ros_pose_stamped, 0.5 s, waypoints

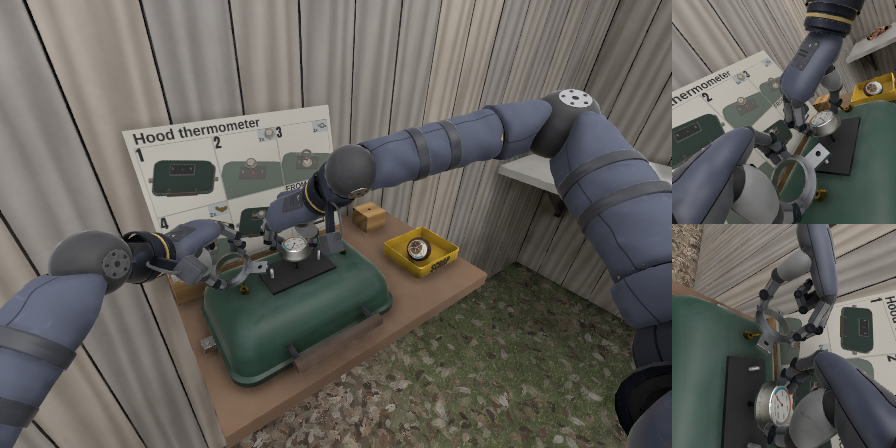R 596 -134 133, 30 -32 -90, 73 68 0, 43, tips 15 16 124, 24 75 125, 6 73 125, -10 43 56, -22 42 51. L 620 -14 130, 13 -40 -91, -51 76 -41, 53, tips 15 -14 124, 24 -80 126, 6 -84 125, -10 -43 56, -22 -42 51. Camera 181 141 486, 62 -58 -53, -67 -74 2
right_pose: {position: {x: 0.5960, y: -0.1345, z: 0.1332}, orientation: {x: 0.390, y: 0.893, z: -0.089, w: 0.206}}
right_gripper: {position: 0.0427}
right_thumb: {thumb_x: 0.0148, thumb_y: 0.0164, thumb_z: 0.1243}
right_index: {index_x: 0.0240, index_y: 0.0747, index_z: 0.1254}
right_middle: {middle_x: 0.0061, middle_y: 0.0734, middle_z: 0.1254}
right_ring: {ring_x: -0.0099, ring_y: 0.0429, ring_z: 0.0558}
right_little: {little_x: -0.0219, little_y: 0.0421, little_z: 0.0509}
left_pose: {position: {x: 0.6202, y: -0.0139, z: 0.1303}, orientation: {x: -0.273, y: 0.938, z: -0.216, w: 0.005}}
left_gripper: {position: 0.0526}
left_thumb: {thumb_x: 0.0151, thumb_y: -0.0144, thumb_z: 0.1243}
left_index: {index_x: 0.0241, index_y: -0.0804, index_z: 0.1259}
left_middle: {middle_x: 0.0057, middle_y: -0.0835, middle_z: 0.1255}
left_ring: {ring_x: -0.0101, ring_y: -0.0433, ring_z: 0.0556}
left_little: {little_x: -0.0218, little_y: -0.0417, little_z: 0.0508}

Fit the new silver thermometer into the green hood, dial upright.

right_pose: {position: {x: 0.5959, y: -0.1341, z: 0.1156}, orientation: {x: 0.390, y: 0.893, z: -0.089, w: 0.207}}
right_gripper: {position: 0.0281}
right_thumb: {thumb_x: 0.0158, thumb_y: 0.0317, thumb_z: 0.1216}
right_index: {index_x: 0.0230, index_y: 0.0660, index_z: 0.1245}
right_middle: {middle_x: 0.0060, middle_y: 0.0661, middle_z: 0.1235}
right_ring: {ring_x: -0.0100, ring_y: 0.0422, ring_z: 0.0560}
right_little: {little_x: -0.0214, little_y: 0.0417, little_z: 0.0509}
left_pose: {position: {x: 0.6200, y: -0.0137, z: 0.1308}, orientation: {x: -0.273, y: 0.938, z: -0.216, w: 0.005}}
left_gripper: {position: 0.0380}
left_thumb: {thumb_x: 0.0162, thumb_y: -0.0352, thumb_z: 0.1204}
left_index: {index_x: 0.0232, index_y: -0.0753, index_z: 0.1253}
left_middle: {middle_x: 0.0057, middle_y: -0.0677, middle_z: 0.1215}
left_ring: {ring_x: -0.0103, ring_y: -0.0437, ring_z: 0.0553}
left_little: {little_x: -0.0214, little_y: -0.0417, little_z: 0.0509}
